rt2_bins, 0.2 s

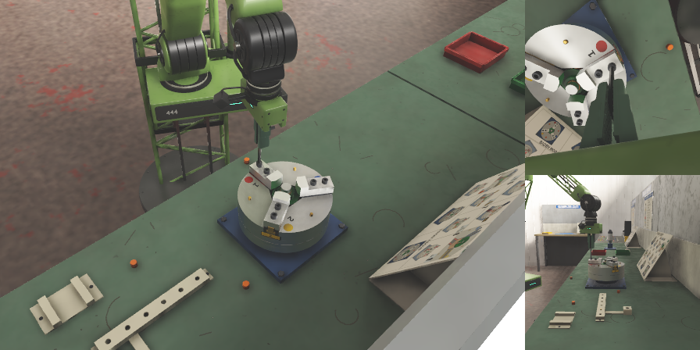R 707 90 189, 0 0 -100, -98 -19 0, 5. Base. Camera 1393 -103 838, -67 19 -72, 25 97 2

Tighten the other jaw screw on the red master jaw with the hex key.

0 129 127 128 128 128 65 255 128 128 128
